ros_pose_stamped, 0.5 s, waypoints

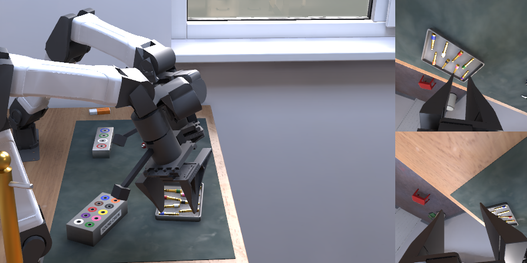R 348 -296 125, 40 1 -92, -68 67 -29, 75. L 386 -50 74, 28 -11 -95, -4 99 -13, 30. Camera 135 -1302 767, 22 88 -43, 97 -24 1
right_pose: {position: {x: 0.3483, y: -0.2963, z: 0.1253}, orientation: {x: -0.397, y: 0.895, z: -0.080, w: 0.188}}
right_gripper: {position: 0.0750}
left_pose: {position: {x: 0.3855, y: -0.0495, z: 0.0745}, orientation: {x: -0.028, y: 0.988, z: -0.061, w: 0.141}}
left_gripper: {position: 0.0300}

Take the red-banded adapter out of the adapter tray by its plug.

left_pose: {position: {x: 0.3912, y: -0.0725, z: 0.0584}, orientation: {x: 0.218, y: 0.963, z: -0.026, w: 0.156}}
left_gripper: {position: 0.0220}
